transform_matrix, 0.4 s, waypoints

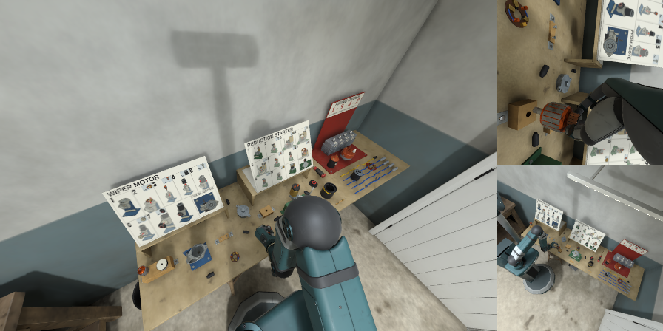R 190 444 148, 61 34 -71, -49 87 0, 11, tips 17 29 124, 17 66 125, 7 45 63. Base. Head 62 50. Camera -23 242 961, 30 57 -77, 88 -47 0
matrix: -0.620 -0.490 0.613 0.190 -0.349 0.872 0.344 0.444 -0.703 -0.001 -0.711 0.148; gripper: 0.011; thumb: 0.017 0.029 0.124; index: 0.017 0.066 0.125; middle: 0.007 0.045 0.063
base: 0.000 0.000 0.000
head: 1.081 0.871

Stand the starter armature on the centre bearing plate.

matrix: -0.612 -0.506 0.607 0.177 -0.359 0.862 0.358 0.436 -0.704 0.001 -0.710 0.163; gripper: 0.000; thumb: 0.017 0.050 0.118; index: 0.019 0.045 0.118
